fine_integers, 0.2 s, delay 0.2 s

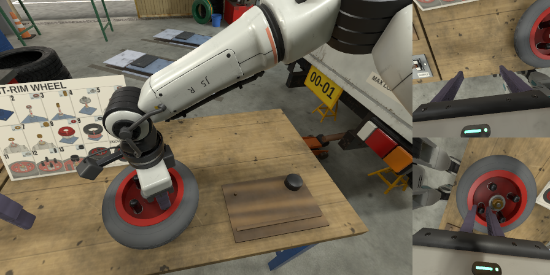R 367 58 940, 0 0 -100, 96 30 0, 27. L 329 360 1003, 0 0 -100, 1 -100 0, 104. Base. Camera 149 -13 1364, 68 -11 -72, -16 -99 0
36729,5840,94005,18631,25291,-22,2740,32903,36048,100264,31379,155,-5,10437,0,0,0

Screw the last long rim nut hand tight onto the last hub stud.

36723,5785,93845,7743,30443,-23,2740,32904,36047,100258,31380,155,-6,10437,-12,-14,-3
